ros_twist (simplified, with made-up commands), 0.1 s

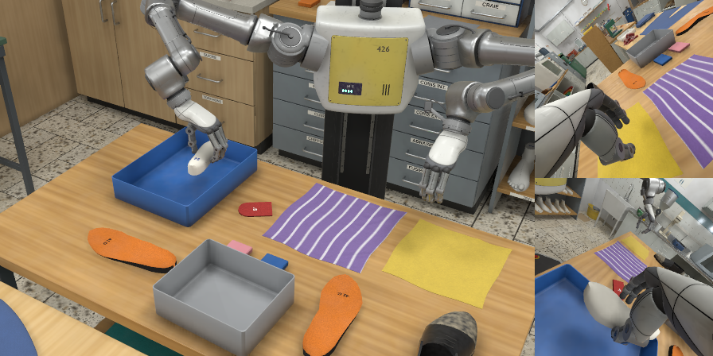R 445 -422 139, 0 -1 -100, 34 94 -1, 51, tips 13 17 134, 25 85 135, 6 84 136, -11 82 131. L 584 148 144, 0 1 -100, -90 44 0, 36, tips 14 -25 134, 25 -76 135, 6 -77 135, -11 -78 131. Base. Camera 1933 -122 1051, -83 -8 -55, -9 100 0

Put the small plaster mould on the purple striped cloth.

right_twist: {linear: {x: 0.075, y: 0.233, z: -0.004}, angular: {x: 0.00, y: 0.00, z: -0.17}}
right_gripper: {position: 0.037}
right_thumb: {thumb_x: 0.000, thumb_y: 0.000, thumb_z: 0.000}
right_index: {index_x: 0.000, index_y: 0.000, index_z: 0.000}
right_middle: {middle_x: 0.000, middle_y: 0.000, middle_z: 0.000}
right_ring: {ring_x: 0.000, ring_y: 0.000, ring_z: 0.000}
left_twist: {linear: {x: 0.000, y: 0.000, z: 0.000}, angular: {x: 0.00, y: 0.00, z: 0.00}}
left_gripper: {position: 0.036}
left_thumb: {thumb_x: 0.000, thumb_y: 0.000, thumb_z: 0.000}
left_index: {index_x: 0.000, index_y: 0.000, index_z: 0.000}
left_middle: {middle_x: 0.000, middle_y: 0.000, middle_z: 0.000}
left_ring: {ring_x: 0.000, ring_y: 0.000, ring_z: 0.000}
cmd_vel: {linear: {x: 0.000, y: 0.000}, angular: {z: 0.00}}
